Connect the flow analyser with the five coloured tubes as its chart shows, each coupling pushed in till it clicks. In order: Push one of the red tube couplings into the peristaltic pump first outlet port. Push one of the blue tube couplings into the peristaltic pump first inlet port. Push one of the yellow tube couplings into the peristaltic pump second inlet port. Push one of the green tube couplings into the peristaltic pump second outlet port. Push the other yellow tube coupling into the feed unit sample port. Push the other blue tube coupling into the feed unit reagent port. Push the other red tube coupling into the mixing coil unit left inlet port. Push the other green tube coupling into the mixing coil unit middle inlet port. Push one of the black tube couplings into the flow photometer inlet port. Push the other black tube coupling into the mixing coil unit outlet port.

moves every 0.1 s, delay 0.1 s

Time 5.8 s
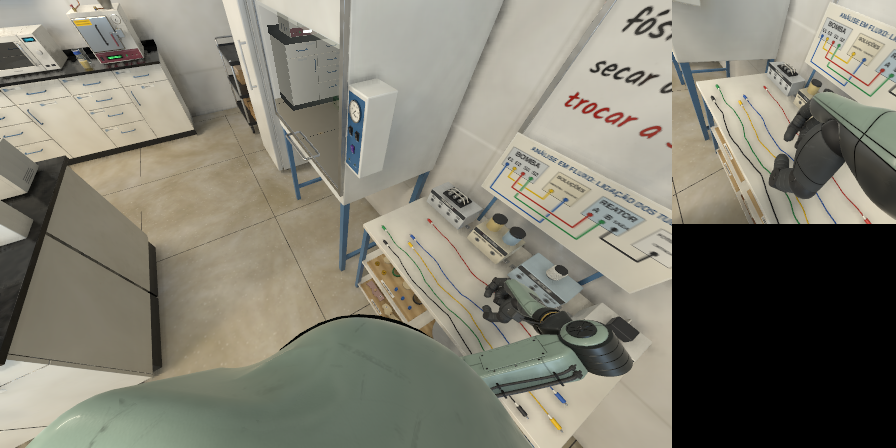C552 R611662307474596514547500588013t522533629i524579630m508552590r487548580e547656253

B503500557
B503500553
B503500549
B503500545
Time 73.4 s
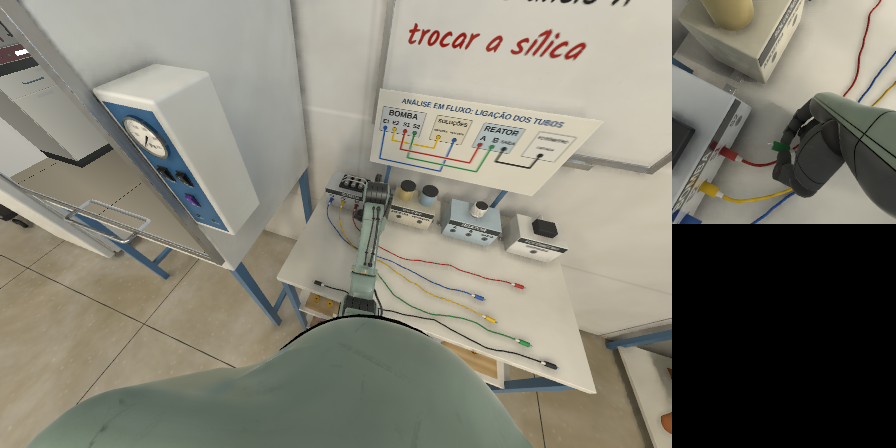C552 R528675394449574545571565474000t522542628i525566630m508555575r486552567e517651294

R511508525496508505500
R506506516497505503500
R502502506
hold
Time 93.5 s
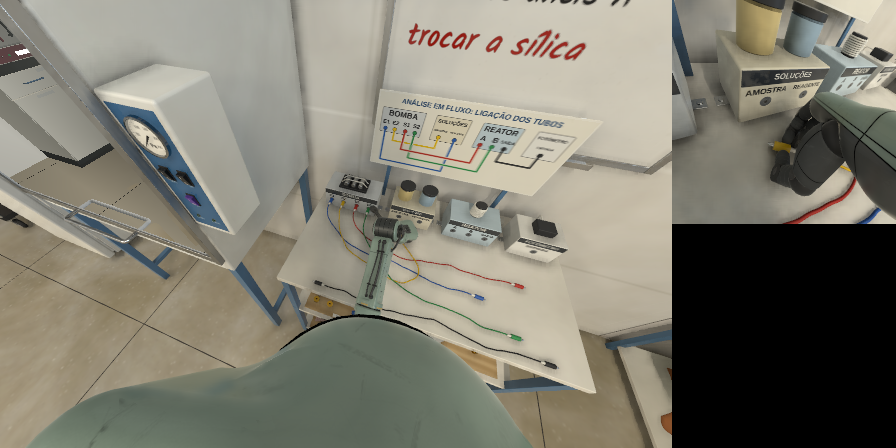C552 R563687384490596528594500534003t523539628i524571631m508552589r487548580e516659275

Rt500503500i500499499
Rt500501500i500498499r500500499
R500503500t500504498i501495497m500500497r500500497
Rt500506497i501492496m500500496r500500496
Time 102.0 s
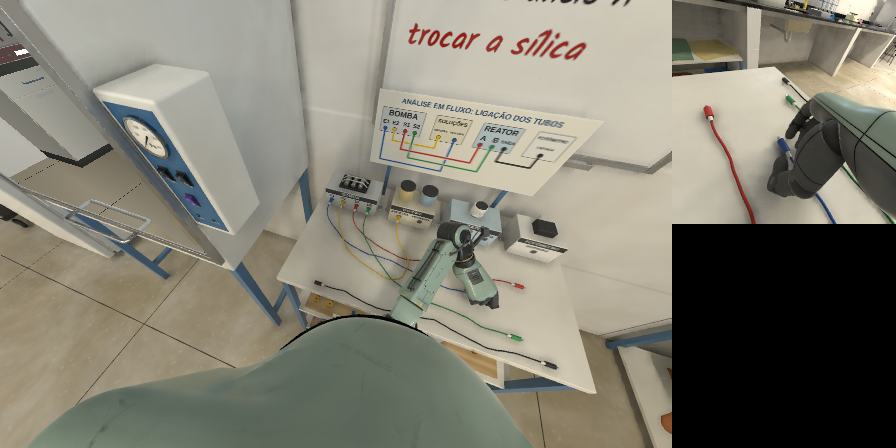C552 R621681322535593511530500405021t522529629i523584630m508553589r486548579e536653280

R501514495t500502500i500498500
R500512498t501504499i501496499m500500497r500501497
R500508499t500502500i500498500m500500501r500500501
R500504500t500503501i500496501m500500501r500500501
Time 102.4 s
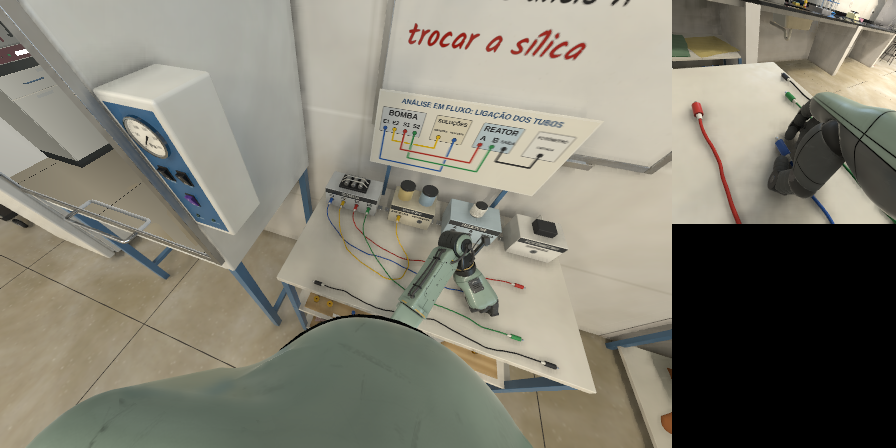C552 R622687319535593511530500405017t522531628i523581630m508553589r486548579e535655277

Rt500502501i500496501
Rt500503501i501496501
Rt500503500i501495500
Rt499503500i500495500
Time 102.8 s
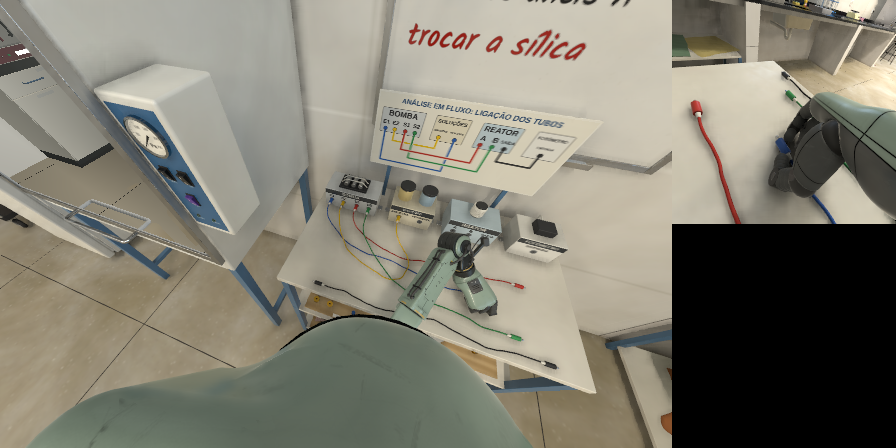C552 R622687319535593511530500405011t523534628i524576631m508553589r486548580e535655277

Rt499503500i500495500
Rt499498500i500498500
Rt500501499i501498498m500500499r500500499
R500502500499500500500t500505498i501495497m500500496r500500496
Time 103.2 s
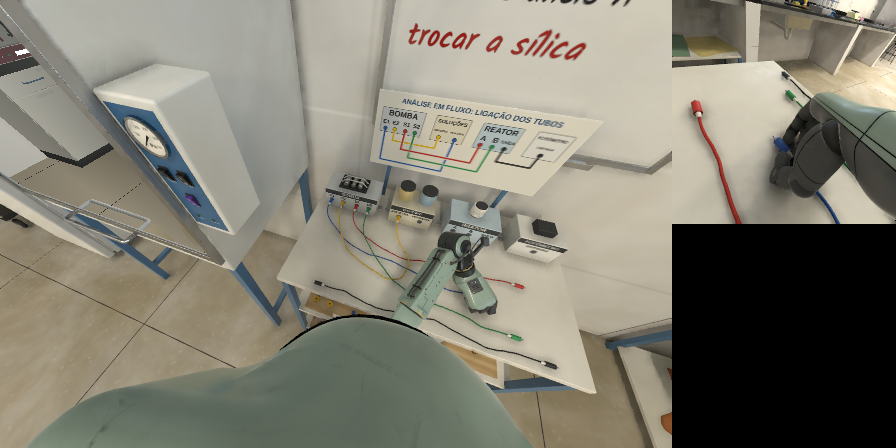C552 R622687319535593511530501405007t523536628i524572631m508553589r486548580e535655277

Rt500508498i501494497
Rm500500496r500500496
Rt500507498i501494498m500500496r500500497
Rm500500496r500500497
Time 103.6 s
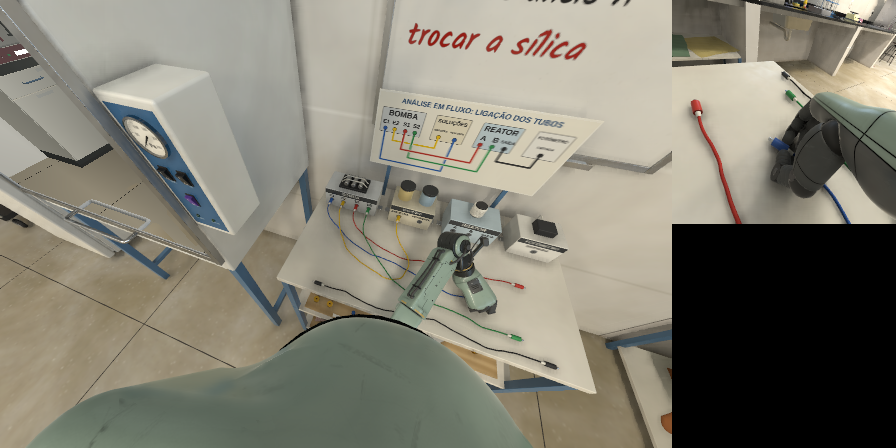C552 R622688319535593511530500405002t523540627i525569629m508553585r486548576e535655277

Rt501507498i501493498m500500496r500501497
Rm500500496r500501497
Rm500500496r500501497
Rt501507498i501493497m500500497r500501497
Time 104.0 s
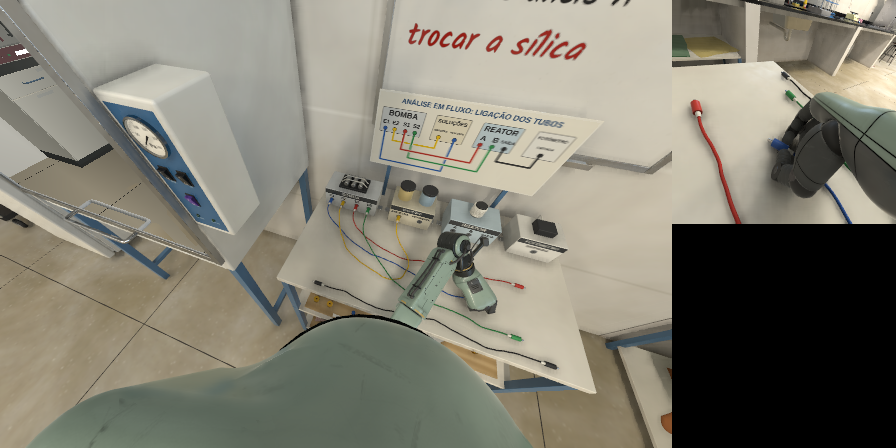C552 R622687319535593511530500405001t523540627i525568630m508553580r486549572e535655277

R500500500t501509497i502491496m500501498
R500492500500499500500t502517492i503484491m500501500r500501499
R499481502501497499500t504525486i505477484
R492475512502493498500t504522488i504480486m500500499r500501499
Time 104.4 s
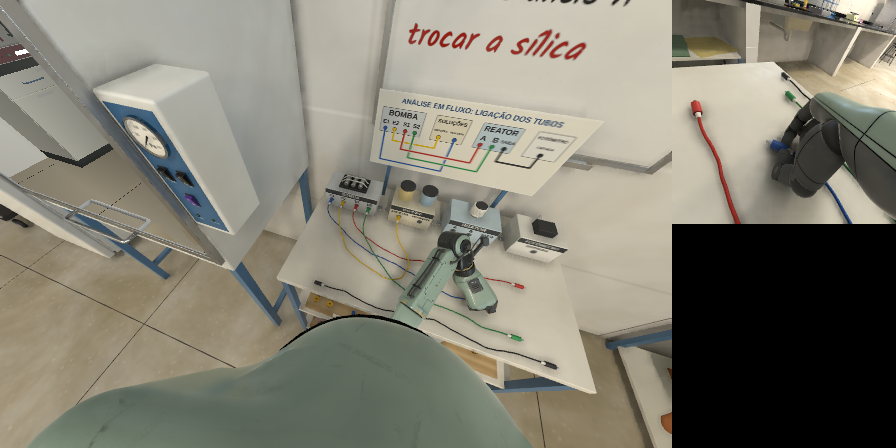C552 R622686319535593511530500405000t522541627i526567630m508554577r486550569e534655277

R484476523503489498500t503519491i502482489m500501497r500501498
R478484533503485498500t503515493i503485492
R476494538503484499500t503517492i503483490r500501499
R475499539502483500500t504520489i504481487
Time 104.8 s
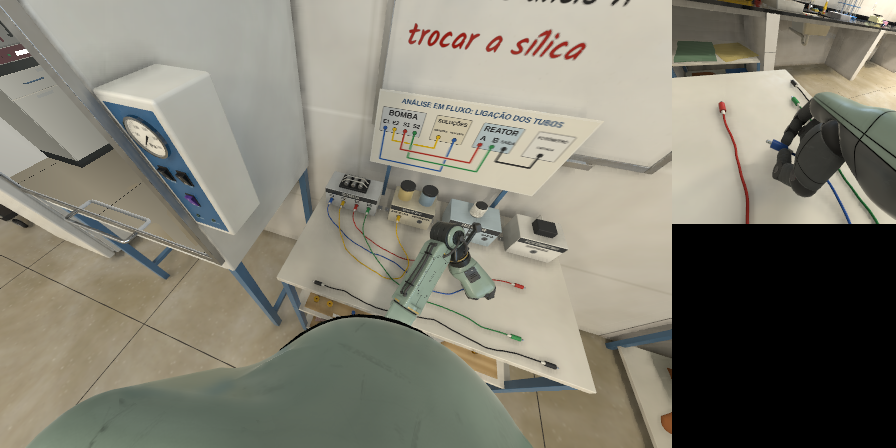C552 R616676329535591520545502411000t522542628i525567630m508555575r486552567e531655278

R476500538502483501500t505523487i505478485m500500501
R476501537501483502500t505525485i505476483
R477501537500483503500t505526484i505475482
R477501538499483504500
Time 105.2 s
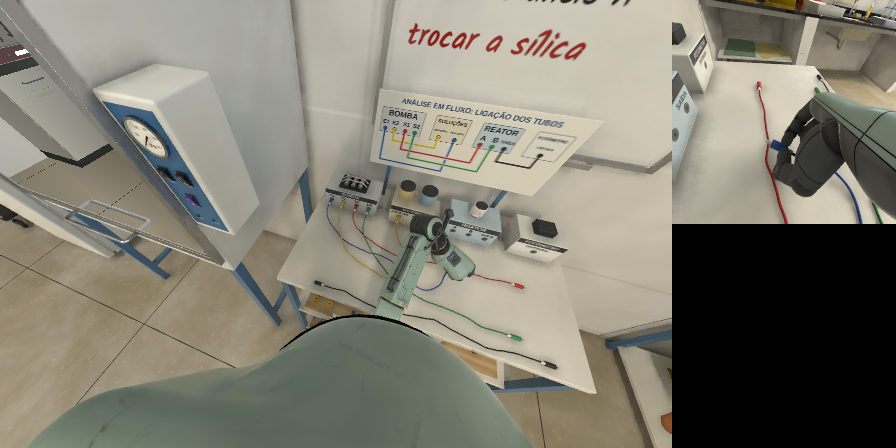C552 R605676346528591530567505426000t522542628i525567630m508555575r486552567e526656280

R477500537498483504500
R476500538497484505500
R476500539496485505500
R477500540496486505500t505524486i505477484
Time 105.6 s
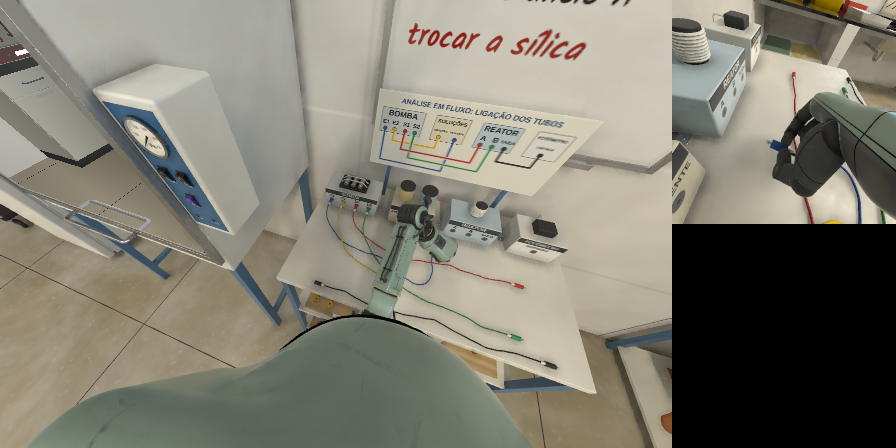C552 R593677364514594532583507445000t522542628i525567631m508555575r486552567e525654286

R478502540496488505500t505526484i505475482
R485503534497493504500t506526484
R493503525
R498502514
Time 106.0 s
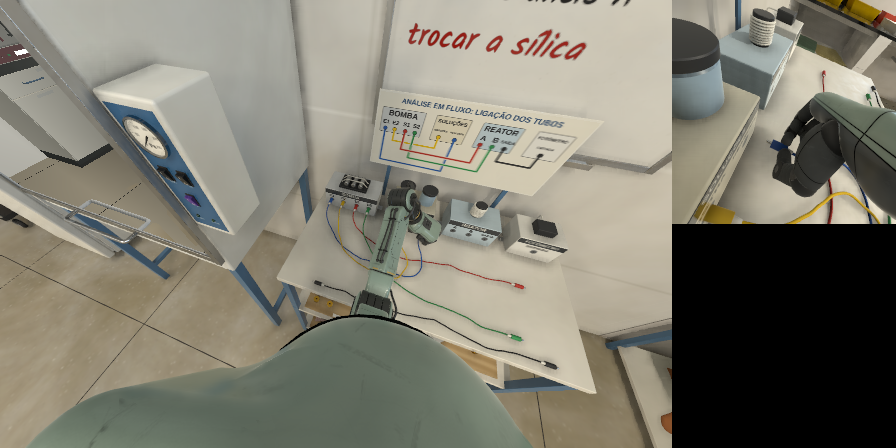C552 R584678380502596527591509459000t522542628i525567631m508555575r486552567e525648297

hold
Rt505525485i505476483
Rt505522488i505480486m500500499
Rt504518491i503483489m500500497r500501498
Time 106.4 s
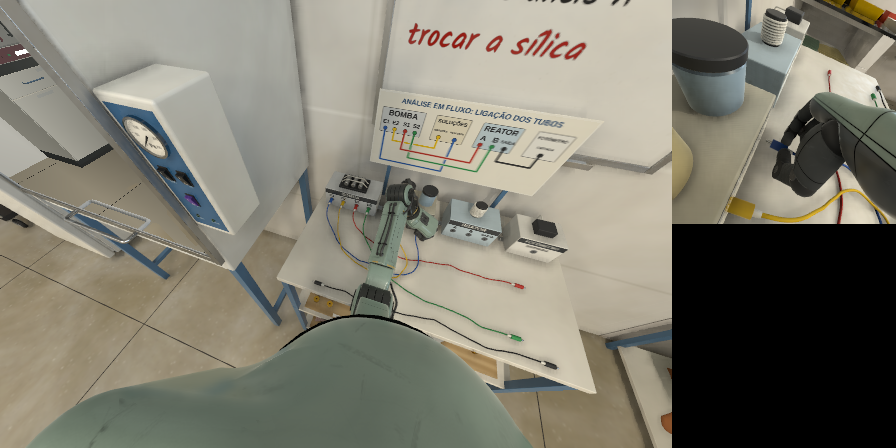C552 R583678384502596527591510459000t522542628i525567631m508555575r486552567e526646300

R502500503499501501500t504513494i503487492m500500498
R503499506497502501500t504512494i503488493r500500499
R503499507m500500502r500500501
R502500507
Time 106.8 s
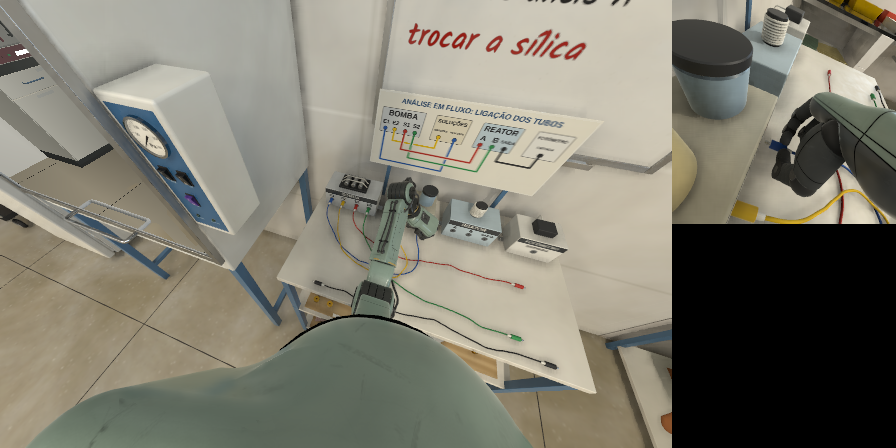C552 R584678385501597525590510457000t523542628i528567631m508555573r486553565e527644302

R502499506500500500500t503514493i498486491r500499501
R502498506t504517491i499483488r500499501
R500498506t504519490i499481486
Rt506522488i501479485
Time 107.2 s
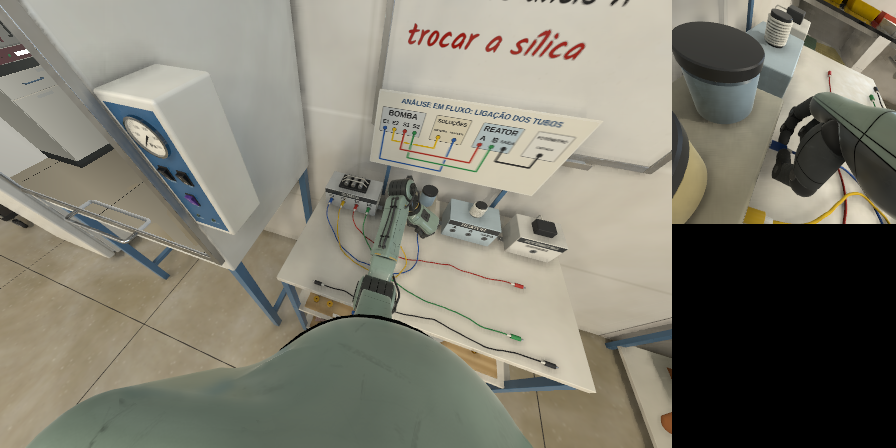C552 R585678387501597524590510457000t522542628i528567631m508555575r486552567e527642305

Rt507524486i505477484m500499501
R502500501t507527484i505476482
hold
hold
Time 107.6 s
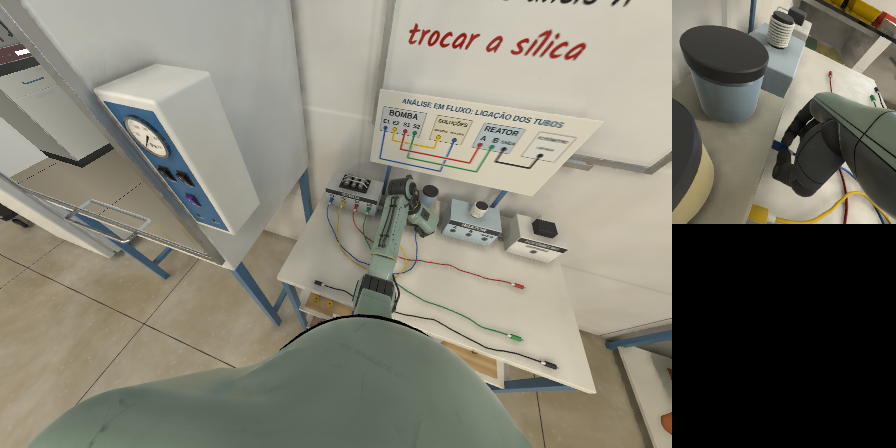C552 R585678388501597524590510457000t522542628i525567631m508554576r486552567e527642305

R503500503
R503499505
R504499507
R504499508501501500500
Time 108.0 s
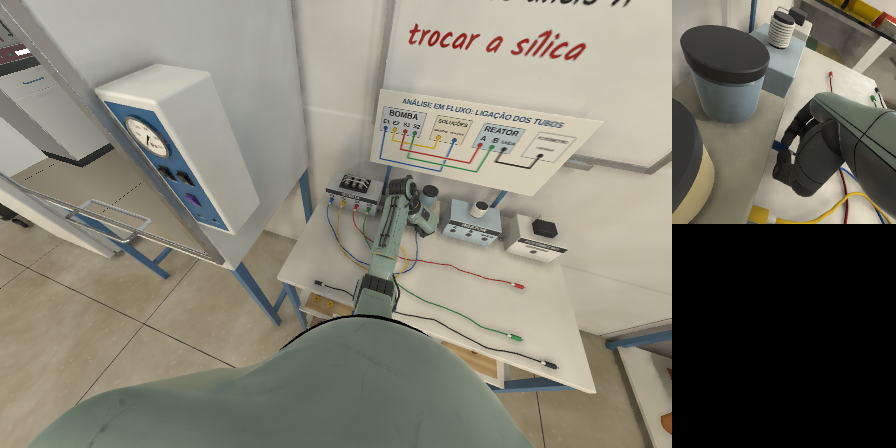C552 R585678388501597524590510457000t522542628i525567631m508554576r486552567e528642305

R505499509503501499500
R504500509503500499500
R503499508503500499500t506526484i506475481
hold
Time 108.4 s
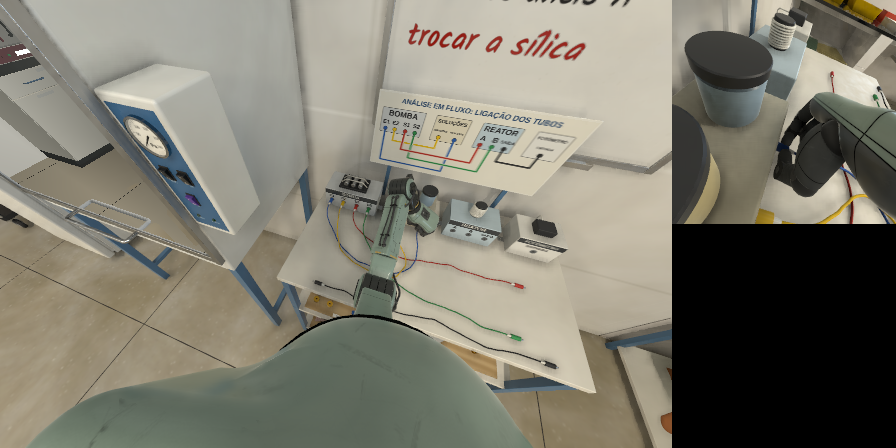C552 R586678390502596527590510457000t520542628i525567631m508554576r486552567e528642305

R502499508
hold
Rt506521488i505479486
R501499505t502508496i502491495
R501499502t500499500i500499500
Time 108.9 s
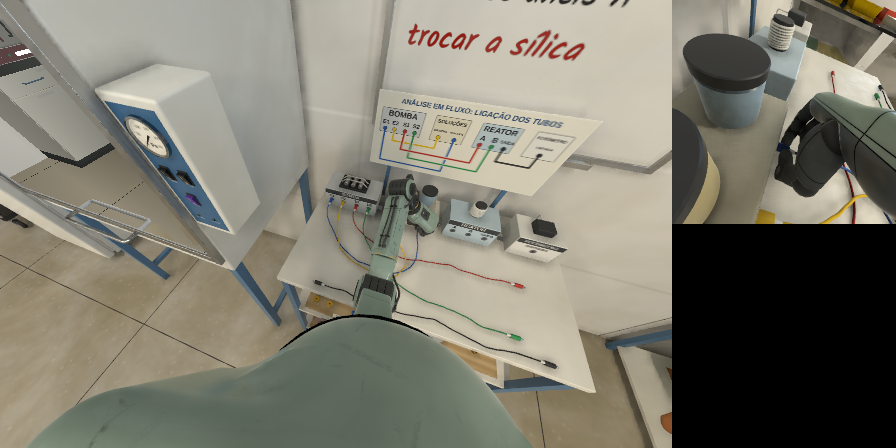C552 R586678390503596528590510457000t519543628i524567631m508554576r486552567e528642305

R500500501i500501500
R499501499499500500500t501499500
R499501498t501499500i500501500
R500501499t500497500i500502500
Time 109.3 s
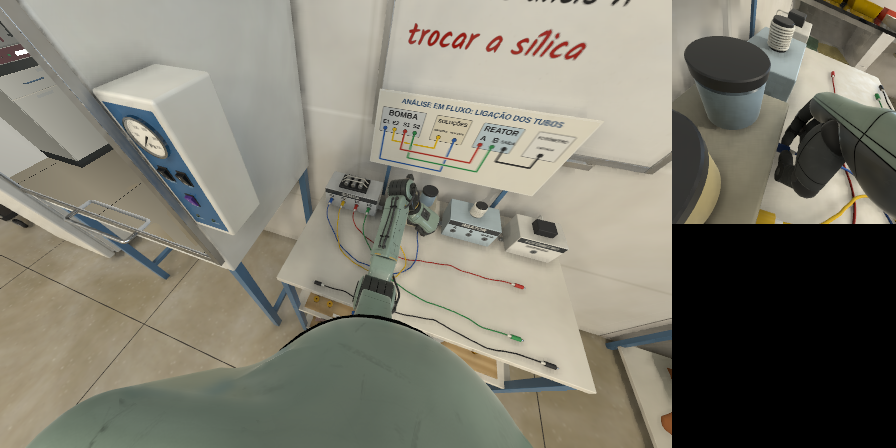C552 R586678389503596528590510457001t519541628i524569632m508554576r486552567e527642304

Rt501493500i499508499m500499503r500499503
Rt502491501i499510499m500499507r500497507
Rt502496501i499506499m500500507r500497508
Rt502501501i500501500m500500507r500498508
